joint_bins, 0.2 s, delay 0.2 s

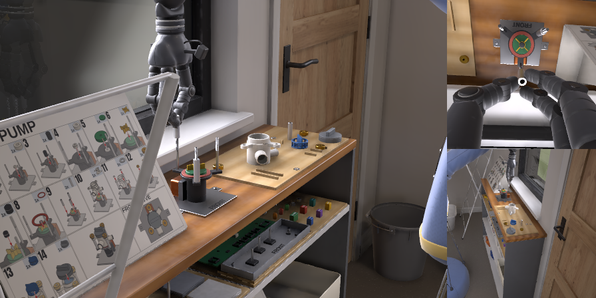R joints 124 0 -109 91 -69 36 89, 698 210 1046, -3 2 -100, -5 100 2, 2, tips 0 -14 176, 15 13 178, -15 8 177. Torso joints 579. Camera -175 1274 1427, 54 -78 -32, -82 -57 0

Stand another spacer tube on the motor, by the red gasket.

125 127 124 130 133 124 131 0 128 128 128 128 128 128 128 128 128 128
